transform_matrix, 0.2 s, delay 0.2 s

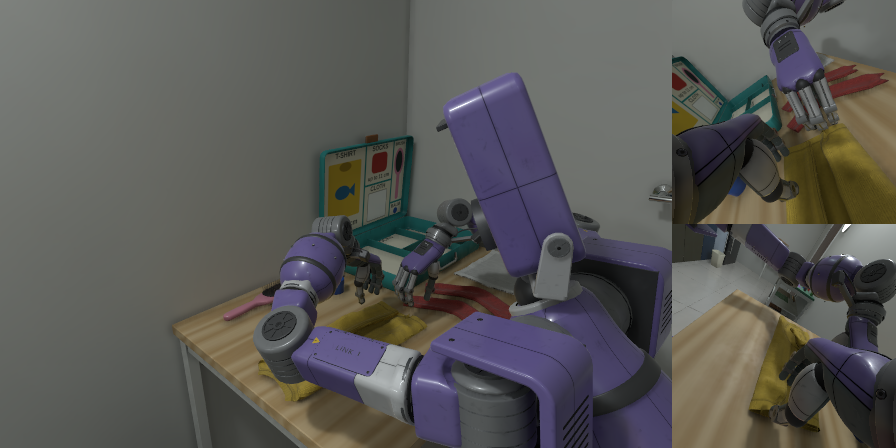R 459 -149 77, 1 7 -100, 20 98 7, 39, tips 15 20 124, 21 74 125, 4 74 125, -12 74 122. L 555 -77 80, 0 -4 -100, -16 99 -4, 39, tips 15 -20 125, 21 -74 126, 4 -74 126, -13 -74 122. Base. Camera -86 592 581, 71 -63 -33, -67 -74 -2
right matrix: -0.981 0.196 0.009 0.459 0.196 0.978 0.066 -0.149 0.004 0.066 -0.998 0.077; gripper: 0.039; thumb: 0.015 0.020 0.124; index: 0.021 0.074 0.125; middle: 0.004 0.074 0.125; ring: -0.012 0.074 0.122
left matrix: -0.987 -0.162 0.000 0.555 -0.162 0.986 -0.039 -0.077 0.006 -0.038 -0.999 0.080; gripper: 0.039; thumb: 0.015 -0.020 0.125; index: 0.021 -0.074 0.126; middle: 0.004 -0.074 0.126; ring: -0.013 -0.074 0.122
base: 0.000 0.000 0.000

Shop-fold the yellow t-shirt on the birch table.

right matrix: -0.999 0.051 0.003 0.455 0.051 0.995 0.089 -0.143 0.001 0.089 -0.996 0.063; index: 0.021 0.073 0.125; middle: 0.004 0.073 0.125
left matrix: -1.000 -0.025 0.002 0.555 -0.025 0.998 -0.053 -0.110 -0.001 -0.053 -0.999 0.061
